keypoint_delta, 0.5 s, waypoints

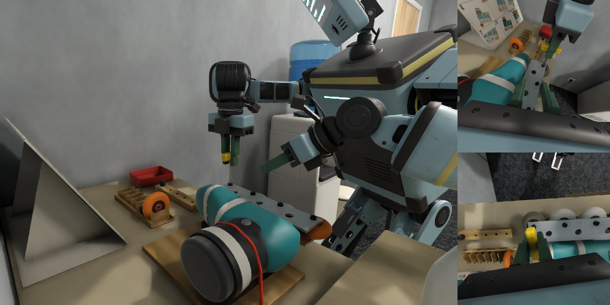R 6 194 667, 1 100 0, 80 0 -60, 15. L 94 174 558, -65 58 49, 60 -1 80, 31. Base. Camera 357, 0 25 97, 100 -1 0

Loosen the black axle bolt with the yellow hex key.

R500499500509501490488501512 L500500500 B500500500
